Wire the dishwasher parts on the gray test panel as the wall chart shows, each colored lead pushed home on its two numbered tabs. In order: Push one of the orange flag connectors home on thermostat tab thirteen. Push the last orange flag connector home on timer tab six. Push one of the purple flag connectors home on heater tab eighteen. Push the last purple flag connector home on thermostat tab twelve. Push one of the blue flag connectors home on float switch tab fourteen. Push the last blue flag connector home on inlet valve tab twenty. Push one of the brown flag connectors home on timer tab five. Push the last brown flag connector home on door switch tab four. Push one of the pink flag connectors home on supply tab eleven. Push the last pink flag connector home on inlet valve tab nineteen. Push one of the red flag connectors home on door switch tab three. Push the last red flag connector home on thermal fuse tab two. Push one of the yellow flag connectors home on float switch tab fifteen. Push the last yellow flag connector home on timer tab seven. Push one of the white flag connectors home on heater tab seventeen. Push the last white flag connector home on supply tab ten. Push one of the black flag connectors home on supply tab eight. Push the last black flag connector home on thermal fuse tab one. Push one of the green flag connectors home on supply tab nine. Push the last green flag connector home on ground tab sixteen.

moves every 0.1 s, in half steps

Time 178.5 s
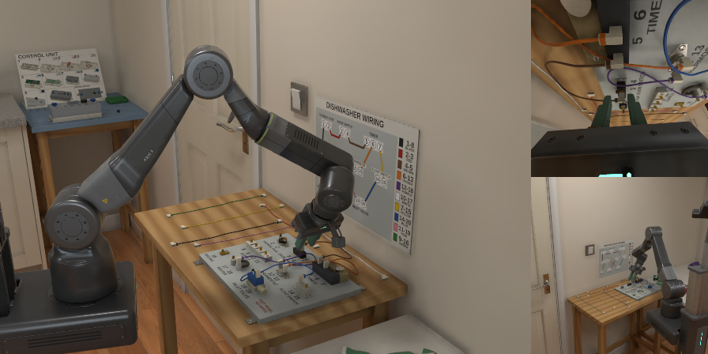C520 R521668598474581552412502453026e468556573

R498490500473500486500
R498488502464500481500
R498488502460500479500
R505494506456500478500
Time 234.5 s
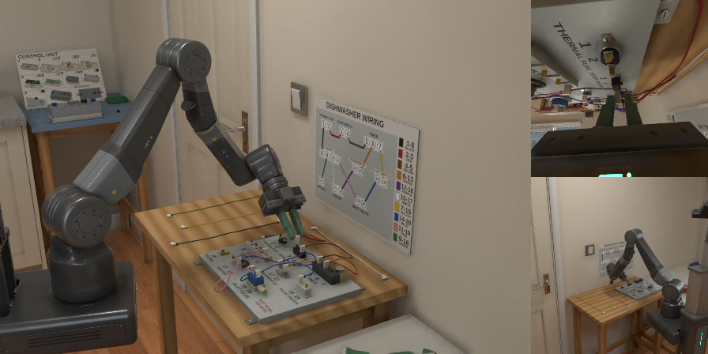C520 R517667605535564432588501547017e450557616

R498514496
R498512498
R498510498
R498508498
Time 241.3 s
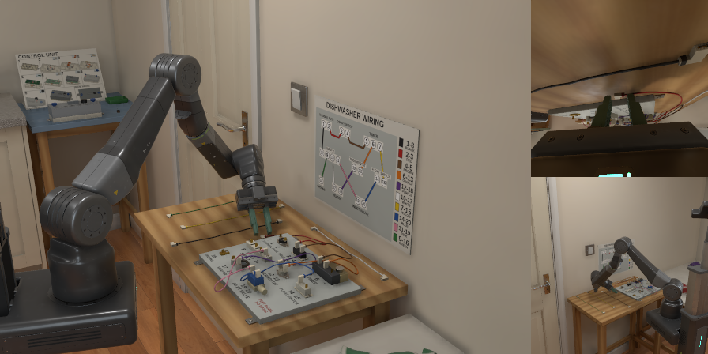C520 R495679635517569429597500523026e442568637

R499504492
hold
hold
R500498498500500500474
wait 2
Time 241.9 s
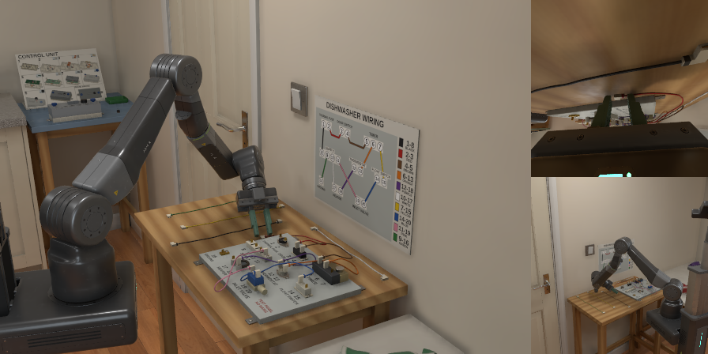C520 R496679635517569429597500523026e442569637

hold
hold
hold
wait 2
R502476498
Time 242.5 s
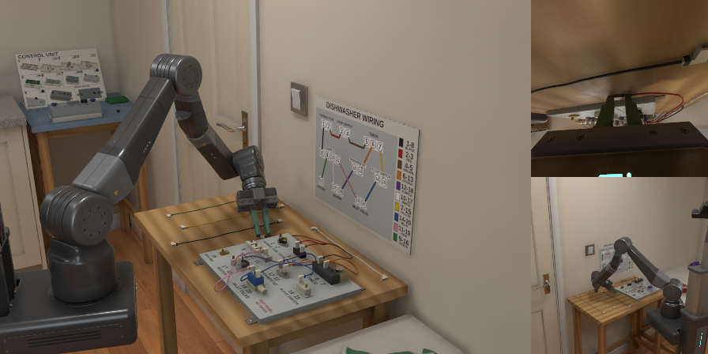C520 R496679635517569429597500523017e442569637

R508450499504498500500
R518426498516498503500
R526410498531498507500
R536392497549496514500
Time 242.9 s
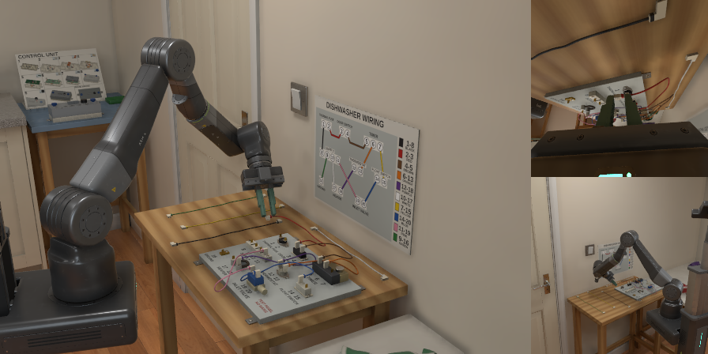C520 R500662635515580442597500525017e439557627

R542382494560496517500
R543378484558494515500
R542380474549494514500
R539382460539494513500
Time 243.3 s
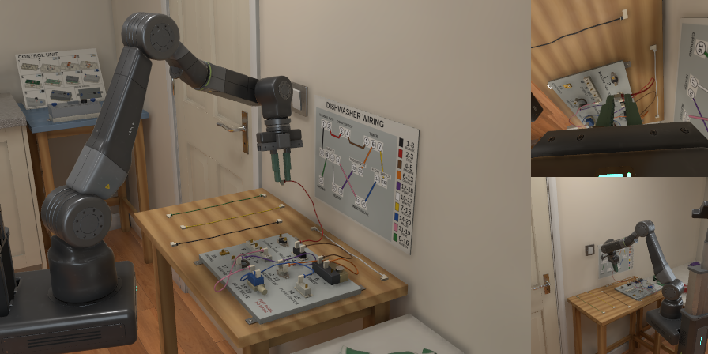C520 R509639632508597476596500529017e434541603

R538388448531494511500
R537398439529492509500
R534422435531490511500
R518500456537488515500
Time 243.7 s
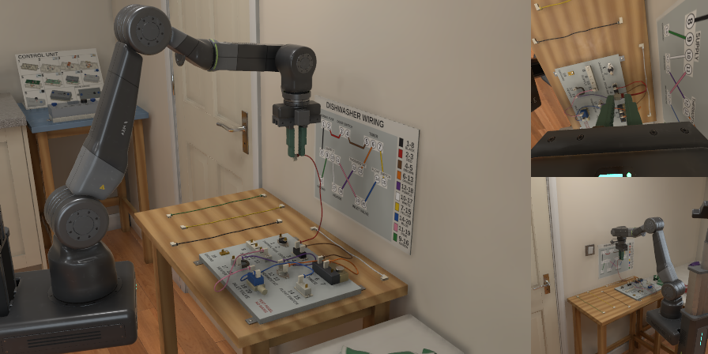C520 R517618620500600500594500535017e433535589

R503578486544488518500
R492618505544490518500
R487624507544492518500
R478620498548492522500
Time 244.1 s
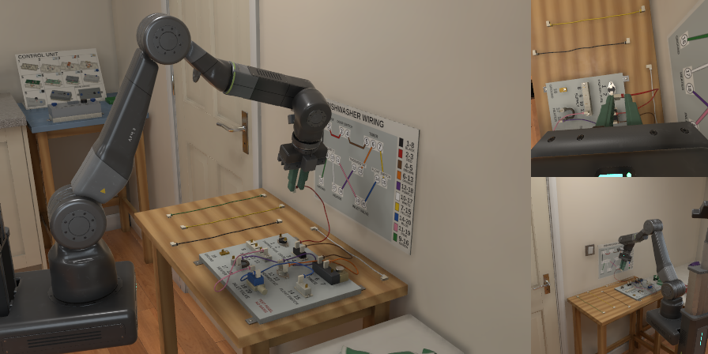C520 R516642619483592535590500543017e444540585

R473612486552494525500
R476596480548496524500
R480578482538496519500
R487560489521498510500
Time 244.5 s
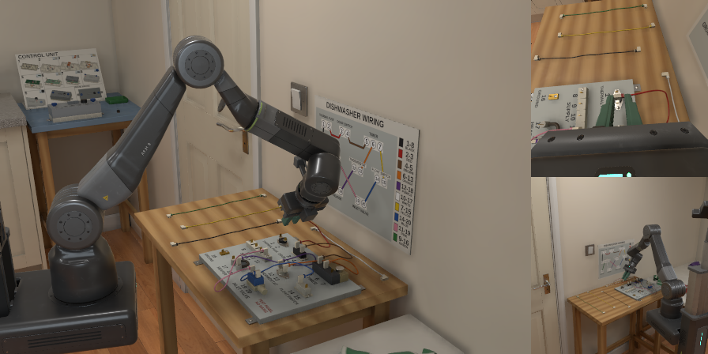C520 R512662616468573561589500546017e463551579

R494542497
R496520498
R496506500
hold
